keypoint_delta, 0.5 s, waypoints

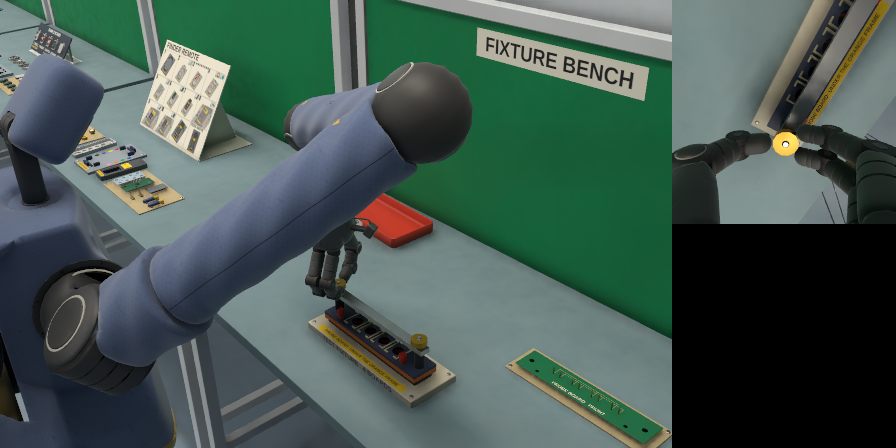R -40 832 1240, 0 100 0, -46 0 -89, 27, tips 0 -26 159, 15 24 160, -15 24 160. Base. Camera 927, -3 49 87, 100 5 0

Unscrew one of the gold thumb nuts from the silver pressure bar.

R501499498520500464479501535t500500500i500500500m500500500 B500500500
